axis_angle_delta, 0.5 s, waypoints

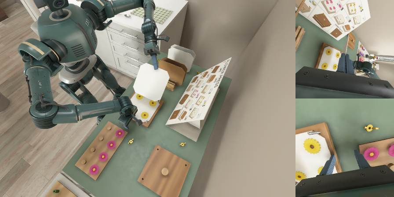R 490 -202 876, 0 0 -100, -5 -100 0, 58. L 516 68 1081, 54 -63 -55, -3 -67 74, 1. Base. Camera 739 -449 1680, -25 46 -85, 89 46 -1

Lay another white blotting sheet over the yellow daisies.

right position: 0.0 0.0 0.0
left position: -1.5 -6.6 -9.2; rotation: -1.00 0.02 -0.06 8.4; gripper: 0.0
base: 0.0 0.0 0.0
